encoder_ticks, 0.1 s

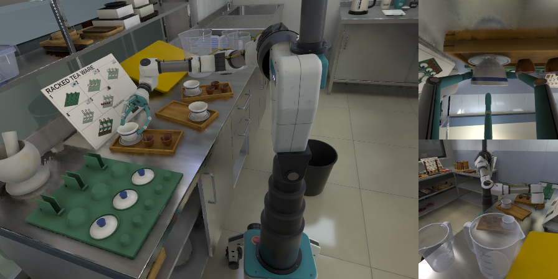R joints 48 55 -42 79 132 -72 -139, 628 -213 922, 14 93 -34, -83 29 47, 71, tips 0 -46 199, 41 28 200, -26 15 198. Torso joints 337. Base. Camera 147 618 1475, 13 -80 -59, -99 -10 -9
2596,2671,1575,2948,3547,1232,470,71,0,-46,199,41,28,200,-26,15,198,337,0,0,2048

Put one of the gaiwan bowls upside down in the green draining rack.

2627,2694,1561,2989,3548,1243,531,57,0,-36,198,31,13,198,-28,16,198,337,0,0,2048
